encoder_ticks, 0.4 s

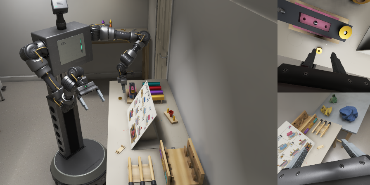R joints 26 -10 2 131 -34 -112 -150, 556 -200 1197, 73 -6 -68, -8 -100 0, 106. L joints 81 48 -122 134 -65 -31 39, 311 307 959, 0 0 -100, 75 -66 0, 45. Torso joints 911. Base. Camera 1453 -922 1968, -53 66 -53, 78 63 0
2340,1931,2066,3541,1659,769,340,106,2966,2590,666,3567,1312,1700,2494,45,911,0,0,2048

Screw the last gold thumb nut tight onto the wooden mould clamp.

2340,1931,2066,3541,1659,769,340,106,2869,2560,644,3534,1367,1610,2668,45,911,0,0,2048
